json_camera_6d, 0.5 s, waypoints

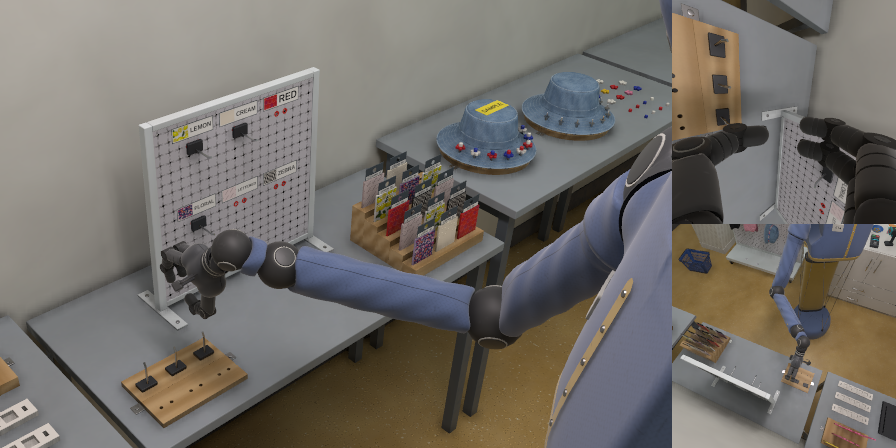R -326 135 1765, -50 33 80, -49 -87 5, 34, tips 0 -30 159, 15 27 161, -15 27 161. Base. Camera 2076, 5 -83 -56
{"arm": {"position": [-0.326, 0.135, 1.765], "rotation": [-0.714, 0.365, -0.597, -0.487, -0.872, 0.050], "gripper": 0.034, "thumb": [0.000, -0.030, 0.159], "index": [0.015, 0.027, 0.161], "middle": [-0.015, 0.027, 0.161]}, "base": [0.000, 0.000, 0.000]}

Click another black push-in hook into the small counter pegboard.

{"arm": {"position": [-0.403, 0.280, 1.746], "rotation": [-0.713, 0.365, -0.598, -0.672, -0.599, 0.435], "gripper": 0.034, "thumb": [0.000, -0.029, 0.159], "index": [0.015, 0.027, 0.161], "middle": [-0.015, 0.028, 0.161]}, "base": [0.000, 0.000, 0.000]}
